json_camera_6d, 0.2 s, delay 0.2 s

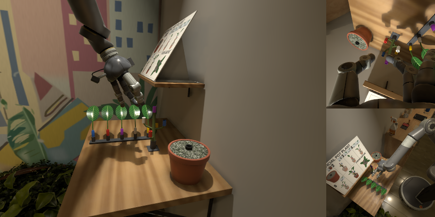R -98 -30 615, 50 84 20, -44 5 89, 30, tips 0 -27 176, 30 122 159, 0 26 178, -30 122 159. Camera 368, 5 -96 -26
{"arm": {"position": [-0.098, -0.030, 0.615], "rotation": [-0.746, 0.533, -0.399, -0.444, 0.048, 0.895], "gripper": 0.030, "thumb": [0.000, -0.027, 0.176], "index": [0.030, 0.122, 0.159], "middle": [0.000, 0.026, 0.178], "ring": [-0.030, 0.122, 0.159]}}

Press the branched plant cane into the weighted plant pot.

{"arm": {"position": [-0.085, -0.018, 0.639], "rotation": [-0.689, 0.666, -0.284, -0.502, -0.157, 0.850], "gripper": 0.030, "thumb": [0.000, -0.028, 0.175], "index": [0.030, 0.125, 0.157], "middle": [0.000, 0.026, 0.178], "ring": [-0.030, 0.125, 0.157]}}
